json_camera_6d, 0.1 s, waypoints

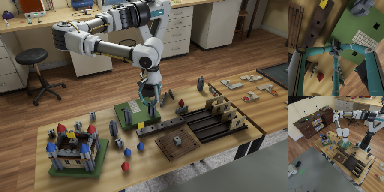R 38 40 975, 2 76 65, -37 -60 71, 24, tips 0 -15 198, 18 9 199, -18 9 199. Base. Camera 720, -4 -79 -61
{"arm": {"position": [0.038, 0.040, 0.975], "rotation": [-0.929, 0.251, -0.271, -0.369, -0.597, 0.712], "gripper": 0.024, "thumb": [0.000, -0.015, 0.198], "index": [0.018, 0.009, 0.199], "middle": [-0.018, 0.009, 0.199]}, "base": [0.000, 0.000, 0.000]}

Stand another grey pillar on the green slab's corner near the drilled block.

{"arm": {"position": [0.038, 0.045, 0.978], "rotation": [-0.929, 0.252, -0.271, -0.369, -0.596, 0.713], "gripper": 0.010, "thumb": [0.000, -0.009, 0.196], "index": [0.004, 0.003, 0.195], "middle": [-0.004, 0.004, 0.195]}, "base": [0.000, -0.001, 0.000]}
